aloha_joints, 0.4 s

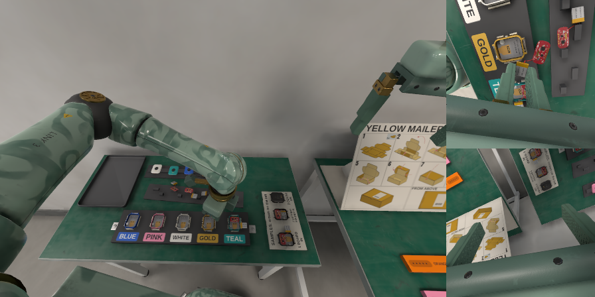R joints 129 48 -95 111 -107 124 -159, 410 -212 399, 0 0 -100, 0 100 0, 110. L joints 89 22 -111 112 104 -91 17, 349 81 65, -7 10 -99, 97 -24 -10, 16. Torso joints 329. Base. Camera 147 17 584, 66 15 -74, 22 -98 0
[1.553, 0.377, -1.945, 1.963, 1.823, -1.584, 0.289, 0.14, 2.244, 0.837, -1.655, 1.933, -1.867, 2.166, -2.777, 1.00, 0.329, 0.000, 0.000, 0.000]

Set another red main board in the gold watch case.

[1.559, 0.326, -1.993, 1.981, 1.809, -1.545, 0.845, 0.12, 2.244, 0.837, -1.655, 1.933, -1.867, 2.165, -2.777, 1.00, 0.329, 0.000, 0.000, 0.000]
